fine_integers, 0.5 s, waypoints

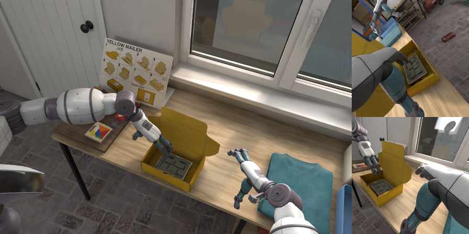R 692 -384 932, 0 50 -87, 87 42 24, 119, tips 21 -45 130, 30 159 131, 5 160 132. L 726 -3 874, 11 2 -99, 3 100 3, 119, tips 22 27 144, 30 -141 147, 6 -141 148. Base. Camera 101 -394 1895, 61 27 -75, 43 -90 3
69153,-38374,93155,-14199,-24201,-6440,11900,2107,-4464,13028,3000,15938,13079,533,16030,13189,72576,-318,87416,538,30343,356,11900,2157,2743,14406,2995,-14082,14746,579,-14143,14821,0,0,0

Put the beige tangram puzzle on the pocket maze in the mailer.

69200,-38390,93093,-14186,-24255,-6416,11900,2142,-4450,13034,2990,15927,13051,540,16050,13180,72442,11899,87356,578,30603,461,11900,2144,2153,14781,2992,-13392,15071,573,-13438,15198,-3,-48,-5
